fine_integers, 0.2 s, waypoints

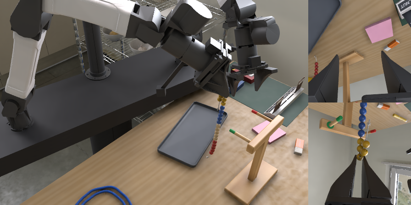R 433 123 272, 58 62 -52, -73 68 0, 11. L 341 317 135, 45 -9 -89, 32 95 7, 75. Camera 844 -349 749, -64 42 -64, 55 83 0
43254,12282,27168,-8587,19798,4846,1052,34129,31730,13505,4527,26289,-144,7500

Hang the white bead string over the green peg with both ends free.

48329,13891,29394,-8425,19417,5000,739,34132,31723,13506,4530,26288,-145,7500
